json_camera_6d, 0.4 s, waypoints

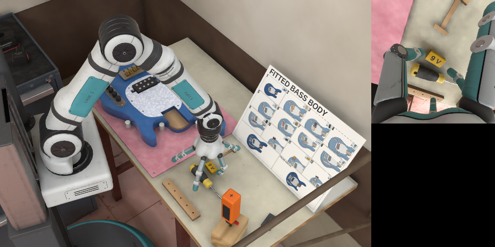R 79 141 1657, 2 67 74, 21 72 -66, 118, tips 0 -42 146, 113 -37 129, 25 35 147, -68 94 130, -113 -37 129. Base. Camera 1354, -2 -67 -74
{"arm": {"position": [0.079, 0.141, 1.657], "rotation": [0.978, -0.168, 0.123, 0.207, 0.722, -0.660], "gripper": 0.118, "thumb": [0.000, -0.042, 0.146], "index": [0.113, -0.037, 0.129], "middle": [0.025, 0.035, 0.147], "ring": [-0.068, 0.094, 0.130], "little": [-0.113, -0.037, 0.129]}, "base": [0.000, 0.000, 0.000]}

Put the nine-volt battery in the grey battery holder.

{"arm": {"position": [0.080, 0.153, 1.669], "rotation": [0.978, -0.168, 0.123, 0.207, 0.722, -0.661], "gripper": 0.119, "thumb": [0.000, -0.043, 0.146], "index": [0.113, -0.036, 0.129], "middle": [0.025, 0.035, 0.147], "ring": [-0.069, 0.095, 0.129], "little": [-0.113, -0.037, 0.129]}, "base": [0.000, 0.000, 0.000]}
